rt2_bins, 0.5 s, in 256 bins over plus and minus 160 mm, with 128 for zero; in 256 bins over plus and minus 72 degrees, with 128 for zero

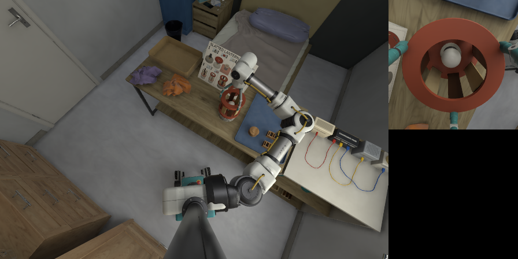R 590 -325 1002, -5 -1 -100, -64 77 2, 157, tips 0 -85 201, 73 43 202, -73 44 202. Base. Camera 76 -15 1833, 36 -3 -93, -10 -100 0

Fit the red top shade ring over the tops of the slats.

0 129 126 124 130 124 128 48 128 128 128 128 128 128 128 128 128 128 128 128
